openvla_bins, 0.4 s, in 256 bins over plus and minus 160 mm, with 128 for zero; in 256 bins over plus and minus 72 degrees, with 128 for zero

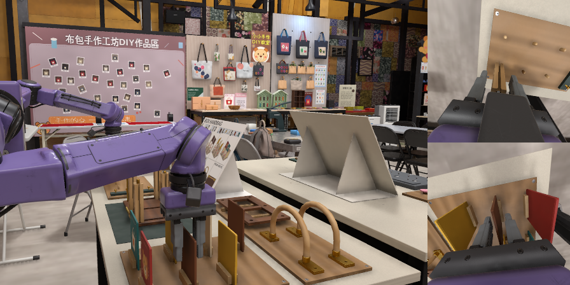R -49 206 675, -1 99 14, -93 4 -36, 30. L -417 87 1486, -1 99 14, 37 13 -92, 50. Base. Camera 363, 0 -99 -14

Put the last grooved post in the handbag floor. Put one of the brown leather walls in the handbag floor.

128 128 128 128 128 128 7 128 128 128 128 128 128 30 128 128 128
